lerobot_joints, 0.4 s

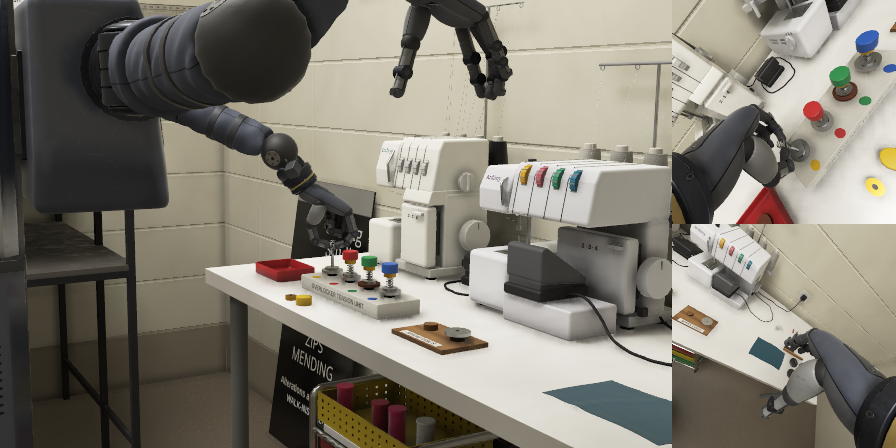R joints 92 91 -52 129 92 -92 39, 380 -362 1138, 0 0 -100, 100 0 0, 96, tips 15 -12 123, 21 106 124, 4 106 125, -13 107 122, -28 104 102. L joints 87 66 -112 101 63 -32 33, 556 322 821, 0 0 -100, -95 30 0, 3, tips 17 -33 106, 18 -57 108, 7 -44 64, -10 -42 57, -22 -41 52. Torso joints 658. Base. Camera -169 -1252 1134, 42 90 -15, 91 -42 1
{"right_j1.pos": 92.1, "right_j2.pos": 91.0, "right_j3.pos": -52.0, "right_j4.pos": 129.4, "right_j5.pos": 92.4, "right_j6.pos": -92.1, "right_j7.pos": 38.7, "right_grip.pos": 100, "right_thumb_x.pos": 14.9, "right_thumb_y.pos": -12.0, "right_thumb_z.pos": 123.1, "right_index_x.pos": 21.1, "right_index_y.pos": 105.7, "right_index_z.pos": 124.2, "right_middle_x.pos": 3.9, "right_middle_y.pos": 106.3, "right_middle_z.pos": 125.3, "right_ring_x.pos": -12.5, "right_ring_y.pos": 106.7, "right_ring_z.pos": 121.6, "right_little_x.pos": -28.2, "right_little_y.pos": 104.4, "right_little_z.pos": 102.2, "left_j1.pos": 87.4, "left_j2.pos": 65.8, "left_j3.pos": -112.3, "left_j4.pos": 100.5, "left_j5.pos": 63.1, "left_j6.pos": -32.1, "left_j7.pos": 33.0, "left_grip.pos": 3, "left_thumb_x.pos": 17.5, "left_thumb_y.pos": -33.3, "left_thumb_z.pos": 106.5, "left_index_x.pos": 18.5, "left_index_y.pos": -57.4, "left_index_z.pos": 108.4, "left_middle_x.pos": 6.8, "left_middle_y.pos": -44.3, "left_middle_z.pos": 64.3, "left_ring_x.pos": -9.7, "left_ring_y.pos": -41.7, "left_ring_z.pos": 57.5, "left_little_x.pos": -21.8, "left_little_y.pos": -41.4, "left_little_z.pos": 51.8, "t1.pos": 657.8, "forward.pos": 0.0, "left.pos": 0.0, "turn_left.pos": 0.0}

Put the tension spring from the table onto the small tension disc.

{"right_j1.pos": 92.1, "right_j2.pos": 91.0, "right_j3.pos": -52.0, "right_j4.pos": 129.4, "right_j5.pos": 92.3, "right_j6.pos": -92.1, "right_j7.pos": 38.7, "right_grip.pos": 100, "right_thumb_x.pos": 14.9, "right_thumb_y.pos": -12.0, "right_thumb_z.pos": 123.1, "right_index_x.pos": 21.1, "right_index_y.pos": 105.6, "right_index_z.pos": 124.3, "right_middle_x.pos": 3.9, "right_middle_y.pos": 106.3, "right_middle_z.pos": 125.3, "right_ring_x.pos": -12.6, "right_ring_y.pos": 106.7, "right_ring_z.pos": 121.6, "right_little_x.pos": -28.2, "right_little_y.pos": 104.3, "right_little_z.pos": 102.2, "left_j1.pos": 84.8, "left_j2.pos": 64.8, "left_j3.pos": -112.2, "left_j4.pos": 98.9, "left_j5.pos": 60.7, "left_j6.pos": -30.1, "left_j7.pos": 34.6, "left_grip.pos": 0, "left_thumb_x.pos": 17.2, "left_thumb_y.pos": -35.3, "left_thumb_z.pos": 105.3, "left_index_x.pos": 18.6, "left_index_y.pos": -53.0, "left_index_z.pos": 105.9, "left_middle_x.pos": 6.8, "left_middle_y.pos": -44.4, "left_middle_z.pos": 64.3, "left_ring_x.pos": -9.8, "left_ring_y.pos": -41.8, "left_ring_z.pos": 57.4, "left_little_x.pos": -21.3, "left_little_y.pos": -40.6, "left_little_z.pos": 52.3, "t1.pos": 657.8, "forward.pos": 0.0, "left.pos": 0.0, "turn_left.pos": 0.0}
